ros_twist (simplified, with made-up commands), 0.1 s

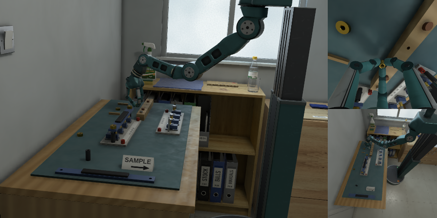R 611 -174 909, -13 0 -99, -99 2 13, 12, tips 0 -14 152, 12 7 152, -13 7 152. Base. Camera 275 1634 1409, 10 -96 -27, -99 -12 5

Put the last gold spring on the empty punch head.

twist: {linear: {x: -0.165, y: 0.077, z: 0.081}, angular: {x: 0.03, y: -0.10, z: 0.22}}
gripper: {position: 0.000}
thumb: {thumb_x: 0.000, thumb_y: 0.000, thumb_z: 0.000}
index: {index_x: 0.000, index_y: 0.000, index_z: 0.000}
middle: {middle_x: 0.000, middle_y: 0.000, middle_z: 0.000}
cmd_vel: {linear: {x: 0.000, y: 0.000}, angular: {z: 0.00}}
